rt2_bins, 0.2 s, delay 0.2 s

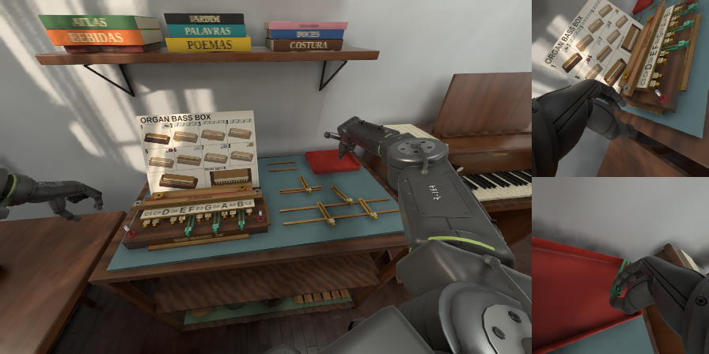R 615 -626 75, 2 -4 -100, 57 -82 4, 19, tips 12 25 104, 19 57 105, 5 57 105, -9 36 47, -18 35 43. L 593 271 152, 0 0 -100, -60 80 0, 32, tips 12 -17 104, 20 -62 105, 5 -61 105, -8 -34 55, -18 -32 50. Base. Head -24 40. Camera 132 -35 521, 70 -31 -64, -41 -91 0

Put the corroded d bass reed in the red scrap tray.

0 128 129 128 128 128 128 241 128 128 128 128 128 128 128 128 128 128 128 128 128 128 128 128 128 128 128 128 128 155 128 128 128 128 128 128 128 128 128 128 128 128 128 128 128 128 128 128 128 128
